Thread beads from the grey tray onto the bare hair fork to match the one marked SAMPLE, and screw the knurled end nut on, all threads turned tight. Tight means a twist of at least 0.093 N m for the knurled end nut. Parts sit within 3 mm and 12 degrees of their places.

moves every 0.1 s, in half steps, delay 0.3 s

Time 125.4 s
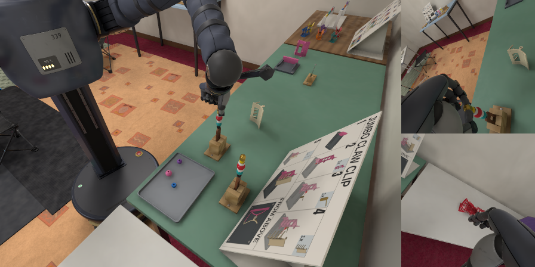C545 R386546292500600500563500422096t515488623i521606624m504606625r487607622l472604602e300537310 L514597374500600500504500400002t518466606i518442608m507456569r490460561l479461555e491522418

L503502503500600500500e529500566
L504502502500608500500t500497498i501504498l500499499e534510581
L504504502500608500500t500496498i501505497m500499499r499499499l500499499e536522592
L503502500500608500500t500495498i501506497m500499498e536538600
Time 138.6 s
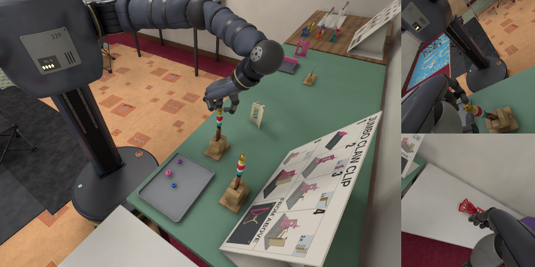C545 R386546292500600500563500422096t515488623i521606624m504606625r487607622l472604602e300537310 L514597373500600500592500460009t518471606i518437608m506456565r490459558l478459552e501545428

L501502501500440500500r500500502
L503502500500420500500r500500502l501500502e514496568
L503502500497404500500m500500501
L503500500497394500500l500500502e510490608
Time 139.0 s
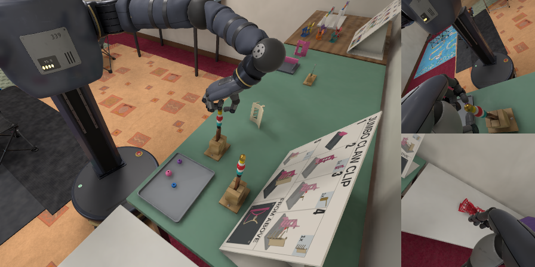C545 R386546292500600500563500422096t515488623i521606624m504606625r487607622l472604602e300537310 L514597373500600500598500482009t518470606i518436608m506456573r490460564l478461556e503545435

L501500501497390500500l500500502
L501500501499390501500
L503502503497392500500e489490600
L501500501499398499500
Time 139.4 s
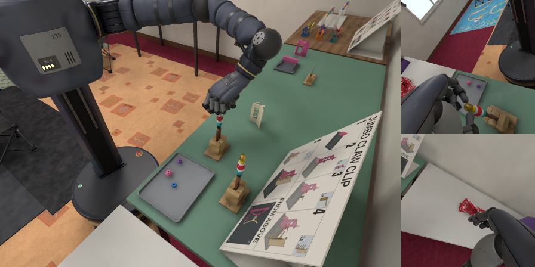C545 R387546293500600500563500422096t515488623i521606624m504606625r487607622l472604602e300537310 L515597373501600501586499551009t518470606i518436608m506456574r490460566l478461558e505544455

L500500500497408500500e485476560
L500500500497416500500
L500502503499422499500
L500502503500424500500
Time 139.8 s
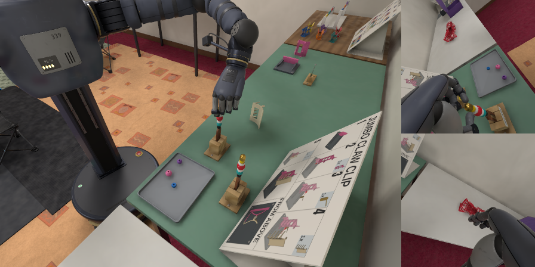C545 R387546293500600500563500422096t515488623i521606624m504606625r487607622l472604602e300537310 L515597373500600501526499596009t518470606i518436608m506456574r490460566l478461559e503542472

L500502503500424500500e498500504
L499502501500420500500e505514493
L500502500500414500500e509518475
L500502500499406499500
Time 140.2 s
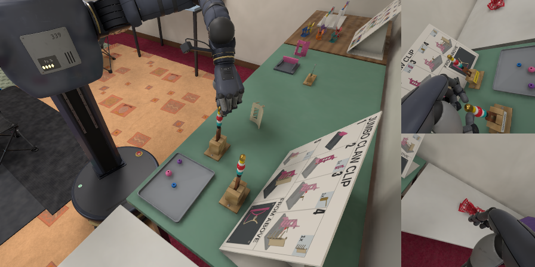C545 R386546293500600500563500422096t515488623i521606624m504606625r487607622l472604602e300537310 L516597374500600500470500595009t518470606i518436608m506456574r490460566l478461559e501539476

L499502501500398500500
L499502501501392499500
L499504501501390499500e504468395
L497502500501390499500e497464394
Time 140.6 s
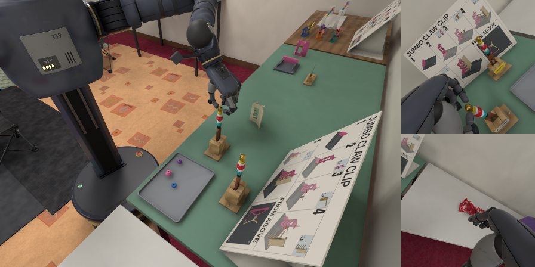C545 R387546293500600500563500422096t515488623i521606624m504606625r487607622l472604602e300537310 L515597374500600499418500558009t518470606i518436608m506456574r490460566l478461559e503541468

L497500500503390500500
L496504501503390503500e485478402
L496504498501390501500e475464406
L496502498503390500500e471464413
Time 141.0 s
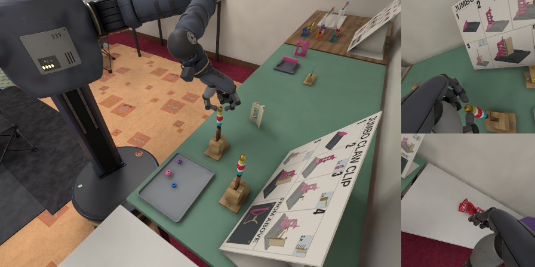C545 R386546292500600500563500422096t515488623i521606624m504606625r487607622l472604602e300537310 L515597375501600499402500482009t518470606i518436608m506456574r490460566l478461559e504536446

L496500498503390500500e470472424
L497500500501398501500e477486442
L499500499500412500500e481492455
L499504499500432500500e479482465
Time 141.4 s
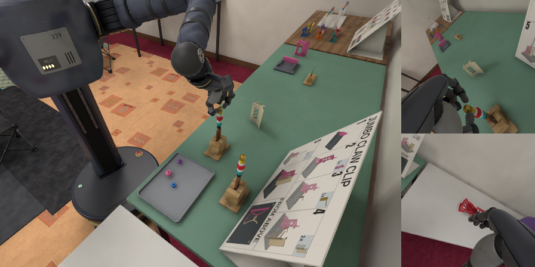C545 R386546292500600500563500422096t515488623i521606624m504606625r487607622l472604602e300537310 L514597374500600500445500417009t518470606i518436608m506456574r490460566l478461559e498530428

L499504499500450500500e468458462
L499500499500468500500e466452469
hold
L500500500499496501500
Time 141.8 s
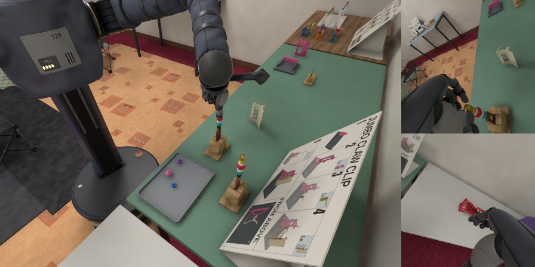C545 R387546292500600500563500422096t515488623i521606624m504606625r487607622l472604602e300537310 L514597374500600500501500400009t518470606i518436608m506456574r490460566l478461559e493526419

hold
hold
hold
hold
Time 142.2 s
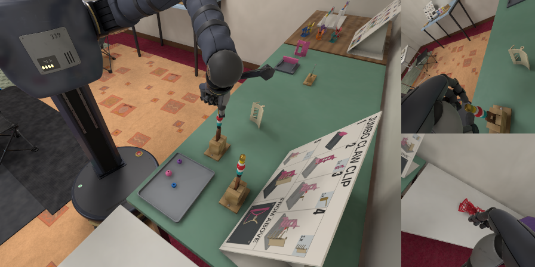C545 R386546292500600500563500422096t515488623i521606624m504606625r487607622l472604602e299537310 L514597374500600500512500401009t518470606i518436608m506456574r490460566l478461559e491523417

hold
hold
Lt500496500i500504500
Lt499495500i500505500
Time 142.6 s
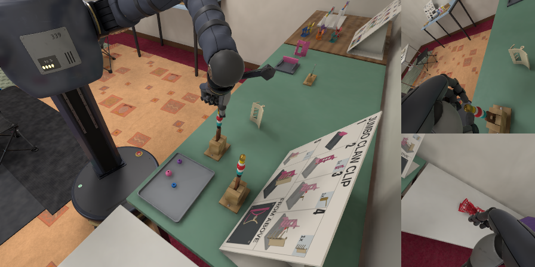C545 R386546292500600500563500422096t515488623i521606624m504606625r487607622l472604602e300537310 L514597374500600500512500401009t518470606i518436608m506456574r490460566l478461559e491523417

Lt500496500i501505500
Lt500498500i501505500
Lt500502500i500501499
Lt500500499i500503498m500500499r500500499l501500499
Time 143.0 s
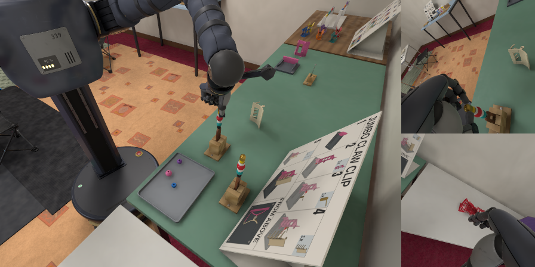C545 R386546292500600500563500422096t515488623i521606624m504606625r487607622l472604602e300537310 L514597374500600500512500401004t517467606i518439608m506456574r490460566l478461559e491523417

L500502500500504500500t500497497i500504497m500500497r500500497l501500497
L500502500500516500500t501496498
L500502500500532500500t501495498i501505498m500500497r500500497e493480504
L500502500500550500500m500500497r500500497l501500498
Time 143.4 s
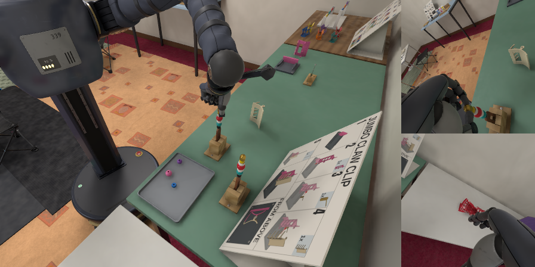C545 R386546292500600500563500422096t515488623i521606624m504606625r487607622l472604602e300537310 L514597374500600500511500401003t517467606i518441607m506456573r490460565l479461558e491523417

L500502503500568500500t500497499i501504499m500500497l501500498e505480528
L501504504500586500500t499498499i500503499m500500497r500500497l500500498e517488547
L503504503500600500500m500500497l500500498e526498566
L504504502500608500500t499497499i500504499m500500497r500499498l500499498e532510579
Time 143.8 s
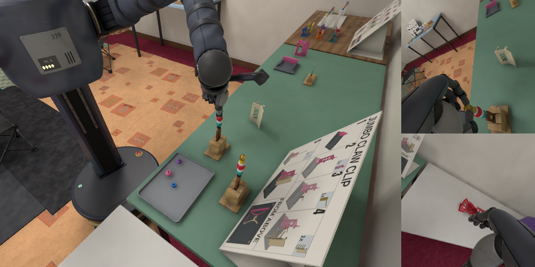C545 R386546292500600500563500422096t515488623i521606624m504606625r487607622l472604602e300537310 L514597374500600500476500403002t518466606i519442607m506456569r490460561l479461555e491520420

L503502500500608500500t500496498i501505498m500500497r500499498e536522592
L503502500500608500500l500499498e537536602
L504504502499608499500t500495498i501506497m500499498r500499498
L503504500499608499500t500494497l500499499e523542613
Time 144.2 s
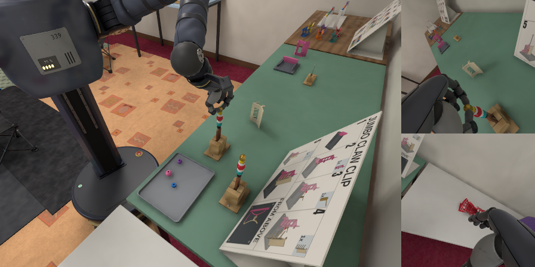C545 R386546292500600500563500422096t515488623i521606624m504606625r487607622l472604602e300537310 L514597374500600500415500447002t518466606i518442608m506456565r490460559l479460553e498522436

L503502500500608500500i501507496l500499499
L503502500500608500500t500493497m500499499r499499499
L504502499499608501500
L501502499499598501500
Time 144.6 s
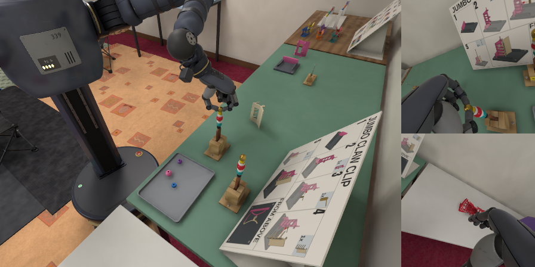C545 R386546293500600500563500422096t515488623i521606624m504606625r487607622l472604602e300537310 L515597374500600501403500524002t518466606i518442608m506455563r490459557l478459552e503531458

L501502499499588501500e492520551
L503502497499582501500
L503502497499578501500
L503502497499576501500
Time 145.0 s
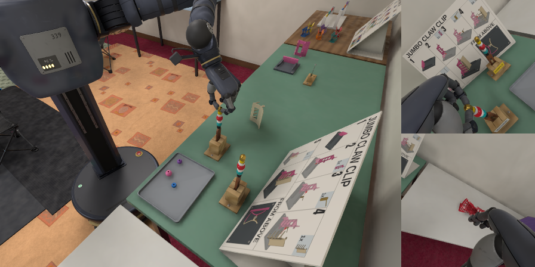C545 R387546293500600500563500422096t515488623i521606624m504606625r487607622l472604602e299537310 L515597374501600501444499583003t518466606i518442608m506454563r490458556l478458551e502538474

L501502499499576501500
L500502497499578501500
L500504497500582500500
L499504499501592501500
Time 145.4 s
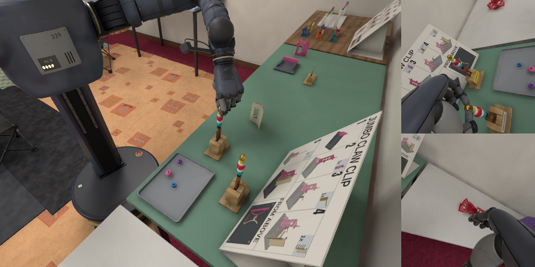C545 R386546293500600500563500422096t515488623i521606624m504606625r487607622l472604602e299537310 L515597374501600500497500600003t518466606i518442608m506454563r490458556l478458551e502541475

L497502497501602501500e513504420
L497502497500608500500
L497502497500610500500
L497504500501610499500e499502387
